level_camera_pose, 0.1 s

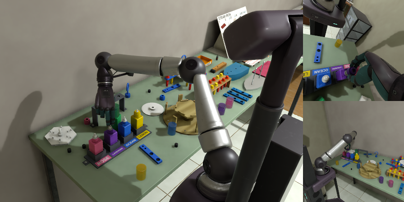R -128 729 929, 1 100 0, 13 0 -99, 22, tips 16 26 124, 24 63 125, 7 63 125, -10 42 56, -22 41 51. Base. Camera 880, 3 56 83, 100 -5 0
R468682482501600500513500401022t500500500i500500500m500500500r500500500l500500500 B500500500

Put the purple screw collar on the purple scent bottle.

R468686482500600500513500401007t502517495i499492498m499492497r499500500
